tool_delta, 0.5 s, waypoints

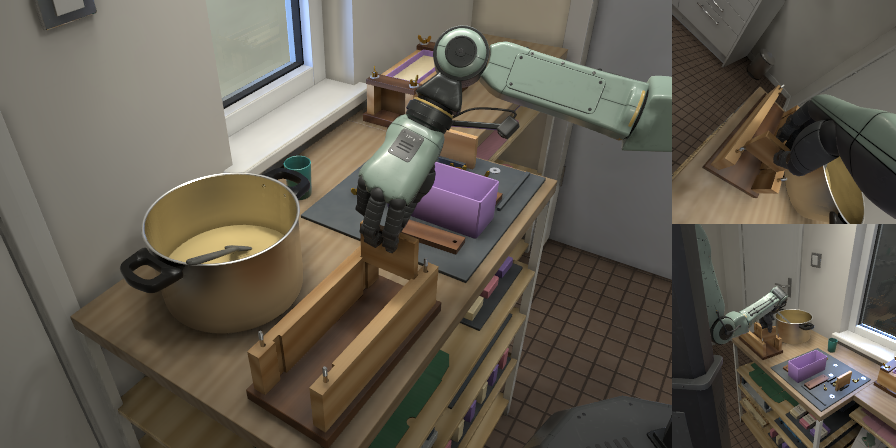R 54 545 698, -18 98 9, -59 -3 -81, 6, tips 18 42 149, 31 67 150, 7 68 150, -14 52 68. Base. Camera 703, -3 60 80, 100 4 0

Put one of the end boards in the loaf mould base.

R502500510500500500494t505529488i497484493m499485493r500500500 B500500500
